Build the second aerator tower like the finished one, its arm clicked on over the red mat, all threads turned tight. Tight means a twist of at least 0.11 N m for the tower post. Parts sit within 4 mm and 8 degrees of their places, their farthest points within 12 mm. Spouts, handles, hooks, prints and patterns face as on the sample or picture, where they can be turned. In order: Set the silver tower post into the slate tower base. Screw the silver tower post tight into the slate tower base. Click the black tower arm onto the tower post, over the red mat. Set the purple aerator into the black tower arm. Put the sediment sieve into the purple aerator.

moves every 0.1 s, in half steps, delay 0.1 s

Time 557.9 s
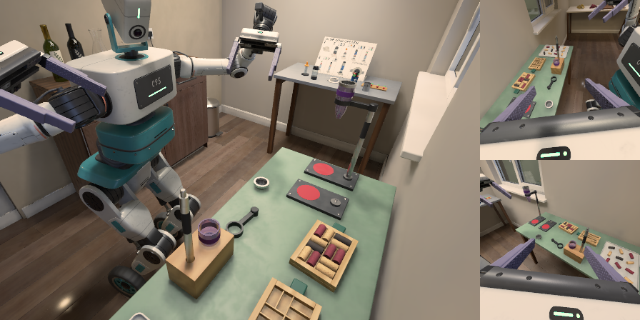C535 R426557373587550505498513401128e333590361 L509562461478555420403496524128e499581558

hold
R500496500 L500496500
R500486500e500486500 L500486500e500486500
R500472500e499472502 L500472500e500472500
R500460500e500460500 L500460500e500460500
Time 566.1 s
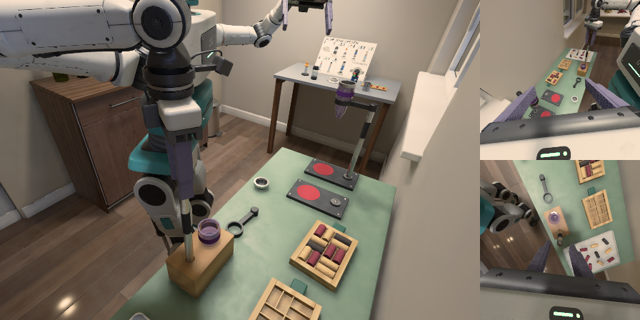C535 R477580340500600500544500410048e402520342 L553529475495555417400496504128e524548567

R502560499
R500572500
R500576500
R500570500
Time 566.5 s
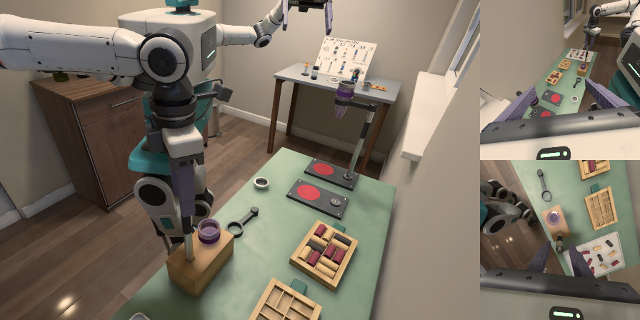C535 R477593340500600500544500410048e403520342 L553529475495555417400496504128e524548567

R500556500
R500534500
R500516500
R500506500
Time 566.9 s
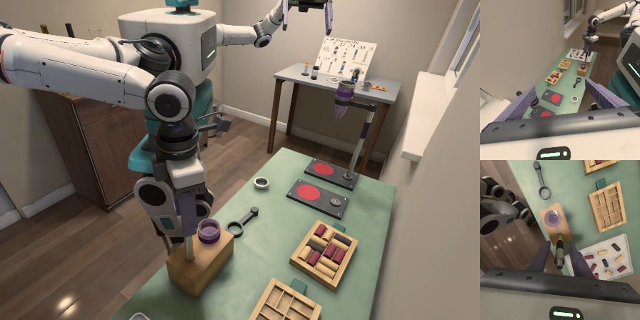C535 R477604340500600500544500410048e404520341 L553529475495555417400496504128e524548567

R500502500
hold
R500500500500500500461
hold
hold
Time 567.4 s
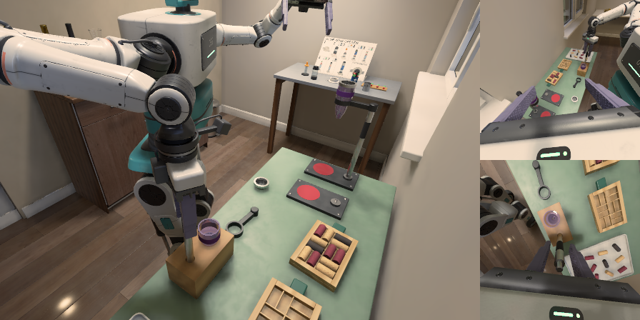C535 R477604340500600500544500410048e404520341 L553529475495555417400496504128e524548567

hold
hold
hold
R500498500
R500492500
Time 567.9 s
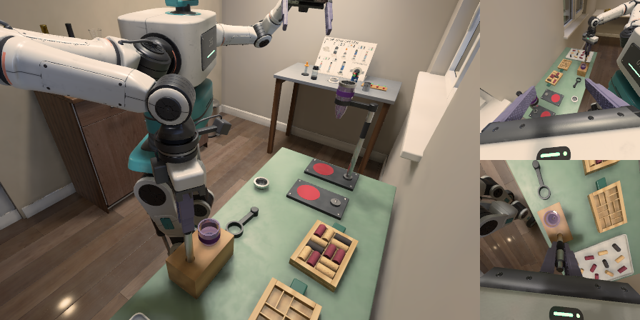C535 R477604340500600500544500410017e404520341 L553529475495555417400496504128e524548567

R500484500
R500466500e493506504
R500446500
R500432500
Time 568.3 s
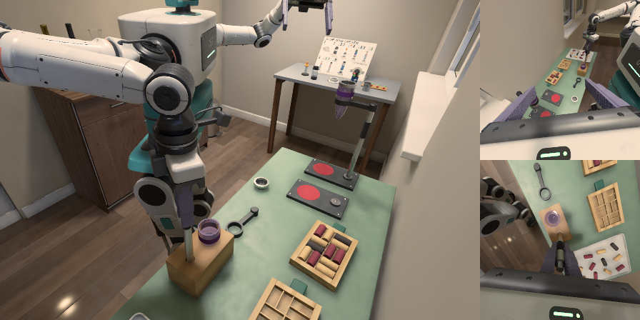C535 R477597340500600500544500410017e403521342 L553529475495555417400496504128e524548567

R501428502
R501436502
R500448500
R500468500
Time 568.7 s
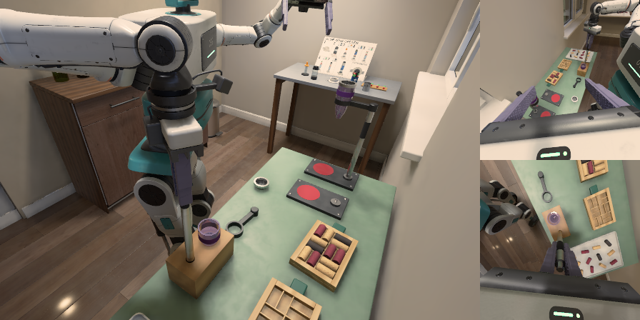C535 R477583340500600500544500410017e402520342 L553529475495555417400496504128e524548567

R500484500
hold
hold
hold
hold
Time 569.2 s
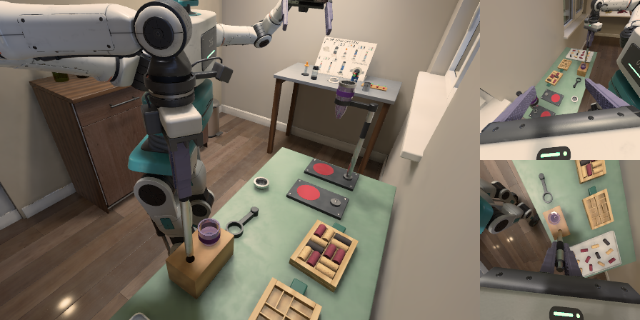C535 R477581340500600500544500410017e402520342 L553529475495555417400496504128e524548567

R495500494
R487498487
R471496474
R458498461
R445498445500498500500
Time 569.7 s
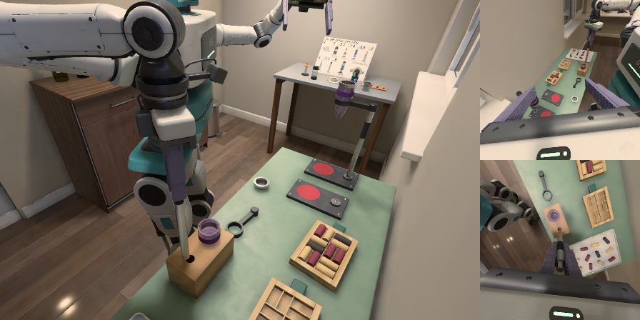C535 R473581336500600500544500410017e397520346 L553529475495555417400496504128e524548567

R436500429498496501500e463514530
R433502420498494501500
R439504414498490501500
R452508412498484501500
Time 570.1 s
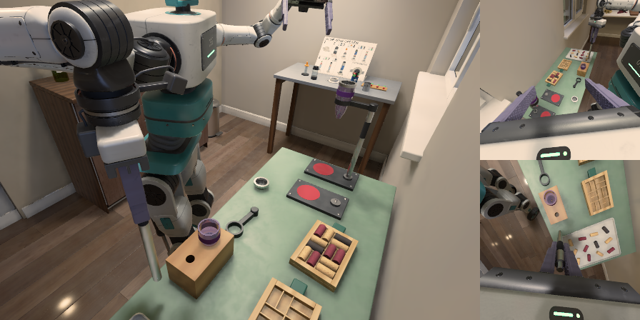C535 R459581320500600501548500412017e391523352 L553529475495555417400496504128e524548567

R469512415498482501500
R495516428498482501500
R525520447498484501500
R556520474498480501500
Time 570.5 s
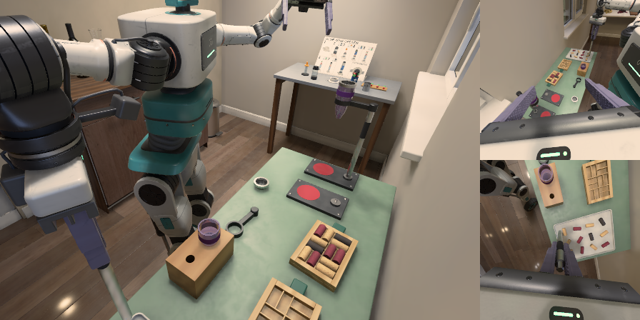C535 R455584303500600501558500419017e396524346 L553529475495555417400496504128e524548567

R580518498498476501500e547512456
R595514520498474501500e550514457
R598512536499474498500e555514459
R597510546501472497500e555518461
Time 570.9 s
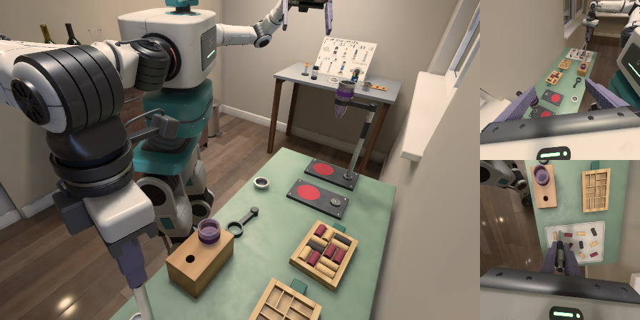C535 R472588304499600500572500431017e407527337 L553529475495555417400496503128e524548567

R593506552502472499500
R593504556500472500500
R590504560500472500500
R587502562499472498500
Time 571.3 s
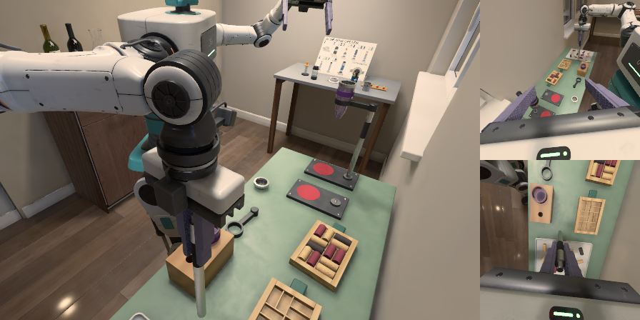C535 R493590315499600500585501448017e422531329 L553529475495555417400496504128e524548567

R585502563501472497500
R584502565502472499500
R583500568500472500500
R581500569500472500500
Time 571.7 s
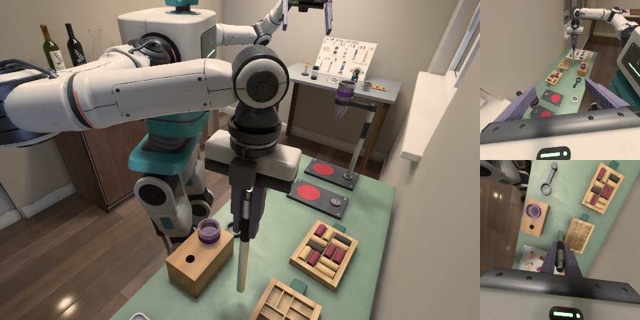C535 R511591329500600500594500467017e441539324 L553529475495555417400496503128e524548567

R580498570502472499500
R581498571502472499500
R581498571500472500500
R579498572499472498500e598518522
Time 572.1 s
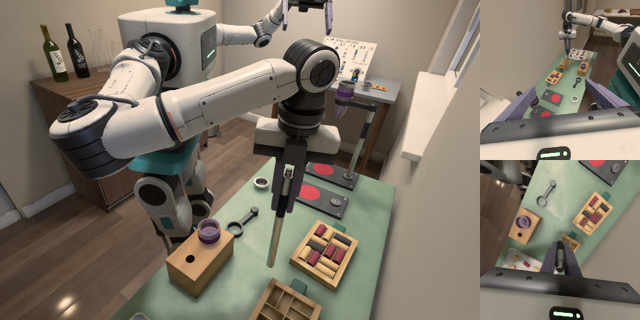C535 R529590345499600500599501488017e465548326 L553529475495556417400496503128e524548567

R575498574501472497500e589498527
R576496576501472497500e585486531
R574496577502472499500e580470534
R574498577500472500500e578464539
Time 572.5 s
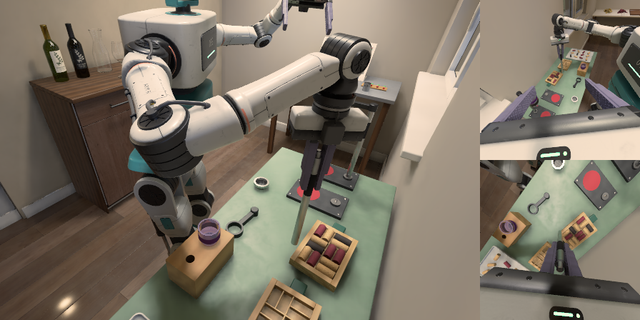C535 R546590361500600500600500510017e484545333 L553529475495555417400496504128e524548567

R574496577499474498500e577476546
R573496578499474498500e576490554
R571498579501474497500e573496562
R572498580502476499500e569492571
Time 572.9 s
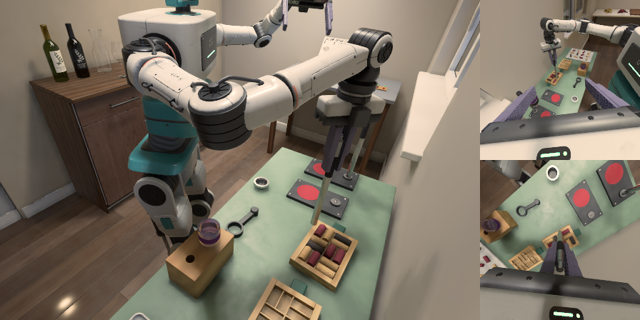C535 R562590378499600500595501530017e501542345 L553529475495555417400496504128e524548567

R572498580499480498500
R570498581499484498500
R565500581501490497500
R557504570501494497500
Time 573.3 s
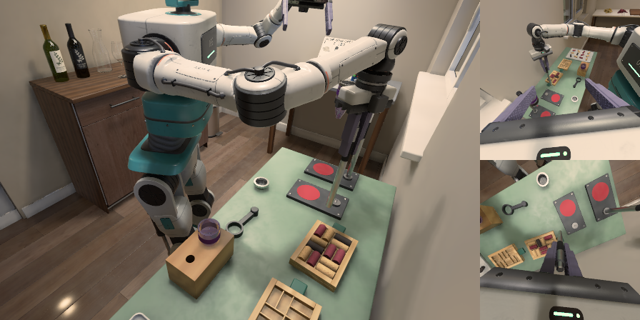C535 R578590396499600500590501543017e516539363 L553529475495555417400496504128e524548567

R547508557
R530514538
R516518519
R505514506
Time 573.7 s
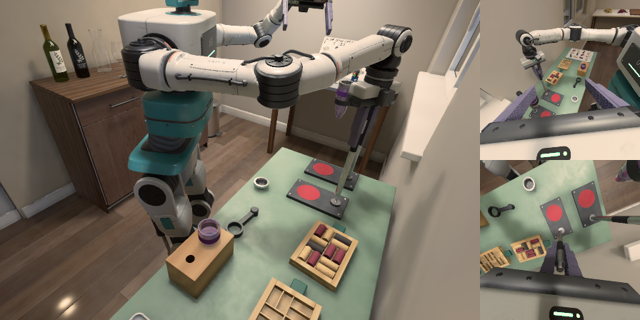C535 R586592407500600500589500545017e521539374 L553529475495555417400496504128e524548567

R503508501500500500500
hold
hold
hold
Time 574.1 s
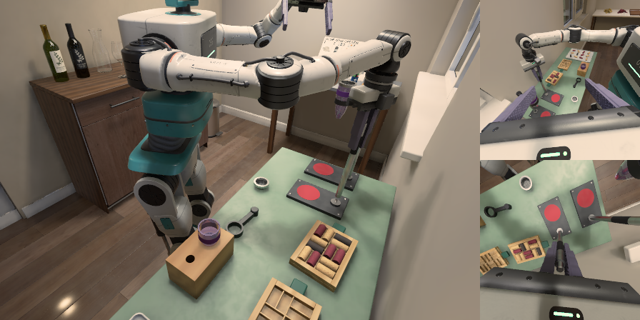C535 R587594408500600500589500545017e521540375 L553529475495555417400496504128e524548567

hold
hold
R497498499
hold
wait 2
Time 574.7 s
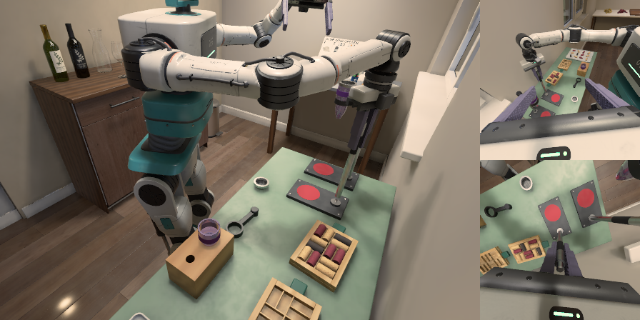C535 R587594407500600500589500545017e521540374 L553529475495555417400496504128e524548567

R500506500
R497512499
R497518499
R500522500
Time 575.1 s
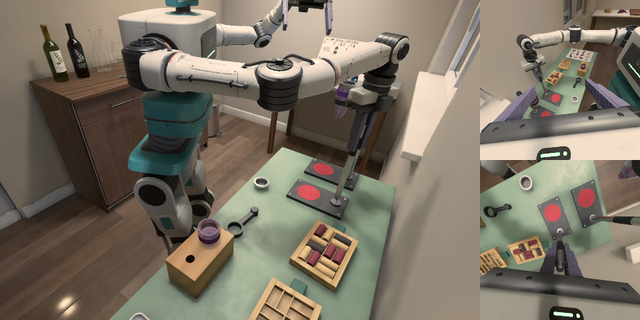C535 R586596407500600500590500545017e520541373 L553529475495555417400496504128e524548567

R500518500
R500512500
hold
hold
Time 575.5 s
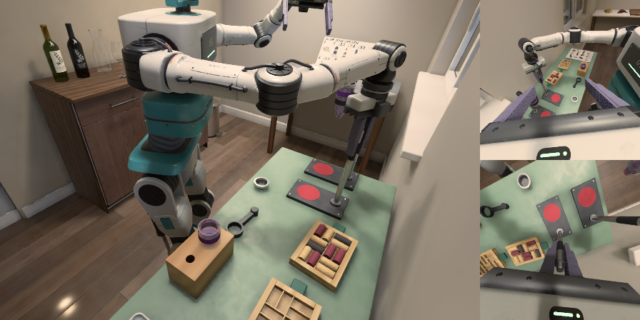C535 R587599407500600500589500545017e520542373 L554529475495555417400496504128e524548567

hold
hold
R497500499500528500500
R497500499500558500500
R497500499500584500500
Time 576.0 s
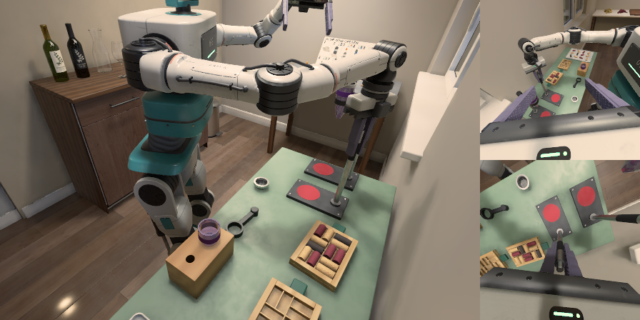C535 R587599407500600500595500531017e520543373 L553529475495555417400496504128e524548567

R497500499500602500500
R497500499500610500500
R497500499500610500500
R497500499500610500500
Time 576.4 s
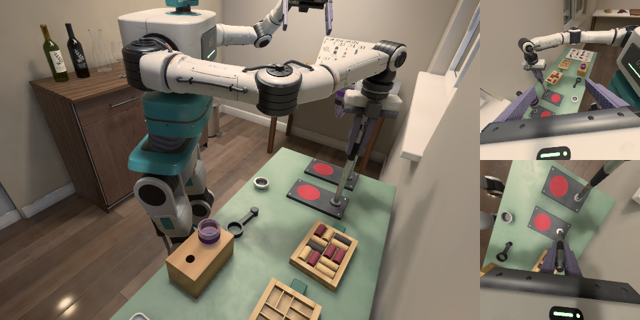C535 R587599407500600500591500458017e520543373 L553529475495555417400496504128e524548567

R497498499500612500500
R497498499500612500500
R497498499500612500500
R497498499500612500500
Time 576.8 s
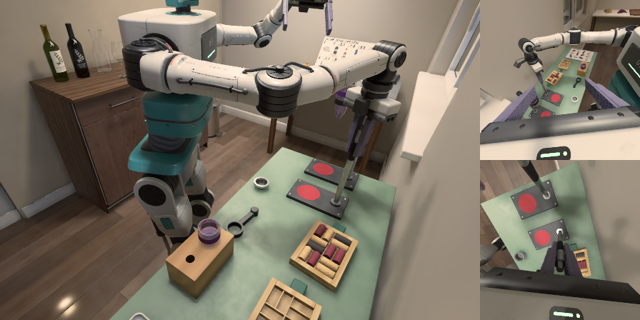C535 R587599407500600500530500405017e520544374 L554529475495555417400496504128e524548567

R499498498500612500500
R499498498500612500500
R499498498500612500500
R499498498500612500500
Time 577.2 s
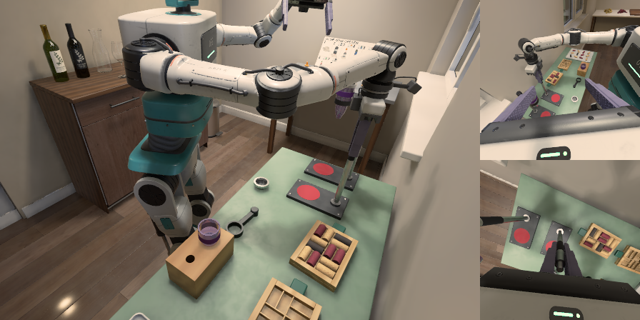C535 R587599408500600500450500414017e520545374 L553529475495555417400496504128e524548567

R499498498500612500500
R499498498500612500500e499514503
R498498496500612500500
R496498497500612500500
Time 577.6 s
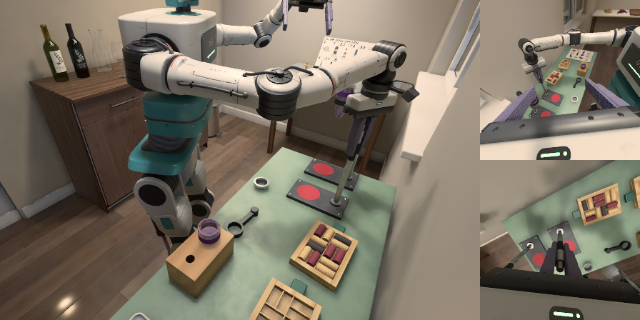C535 R587599408500600500402500479017e521547375 L553529475495555417400496504128e524548567

R496500497500608500511
R496500497500592500500
R496498497500572500500
R496498497500542500500
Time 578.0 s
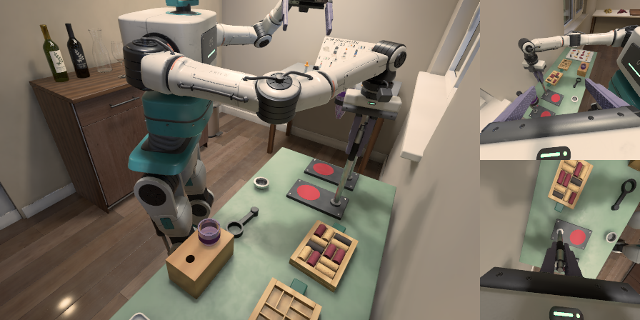C535 R587599408500600500413500550017e521548375 L554529475495555417400496504128e524548567

hold
R500500500
hold
hold
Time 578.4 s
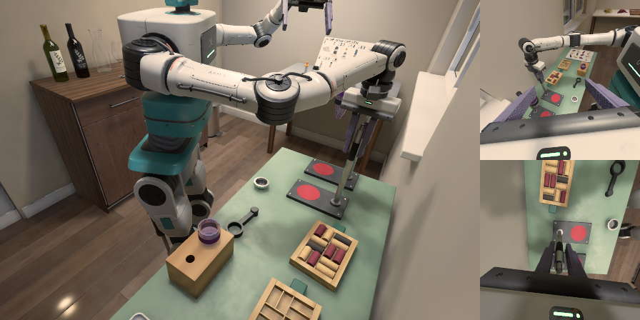C535 R586599407500600500420500560028e521548375 L553529475495555417400496504128e524548567

hold
R500498500500472500500
R500500500500442500500
R500500500500418500500
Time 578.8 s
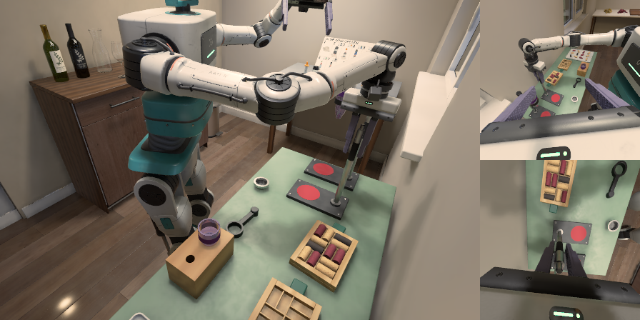C535 R586599407500600500412500547028e521548375 L553529475495555417400496504128e524548567

R500500500500400500500
R500500500500392500500
R500500500500390500500
R500500500500390500500
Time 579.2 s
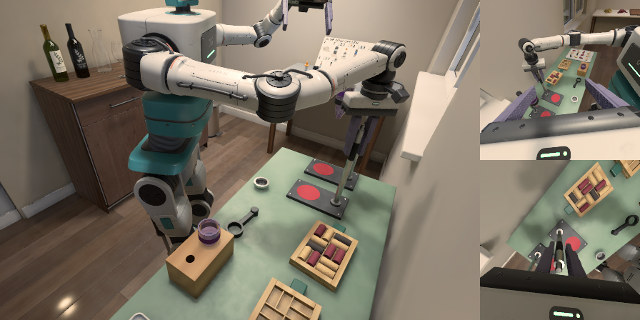C535 R586599407500600500403500475028e521546374 L553529475495555417400496504128e524548567

R500500500500390500500
R500498500502390499500
R500500500502390499500
R502500499500390500500
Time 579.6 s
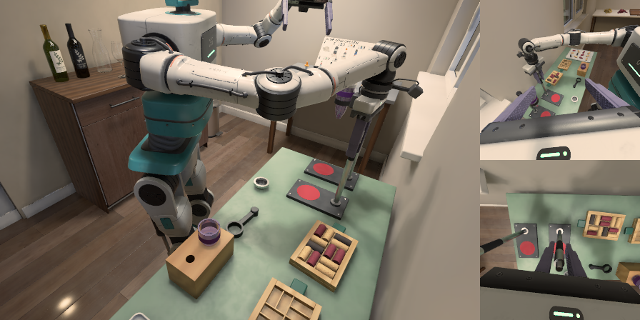C535 R586599407500600500453500412028e520545373 L553529475495555417400496504128e524548567

R500500500500390500500
R500500500500390500500
R500500500499390498500
R500500500499390498500
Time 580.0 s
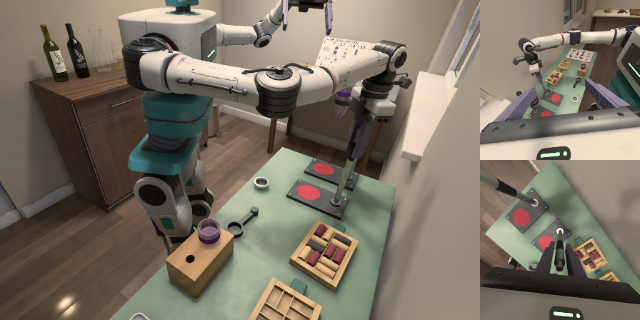C535 R586599407500600500534500406028e520544373 L553529475495555417400496504128e524548567

R500500500500390500500
R500500500500390500500
R500500500500390500500
R500500500500390500500
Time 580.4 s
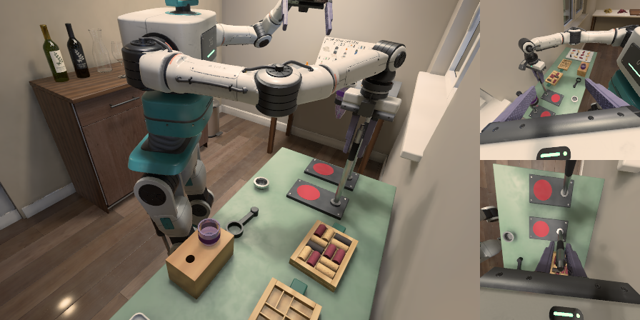C535 R586599407501600500593499462028e520543373 L553529475495555417400496504128e524548567

R500500500500390500500
R500500500500390500500
R500500500500390500500
R500500500500390500500
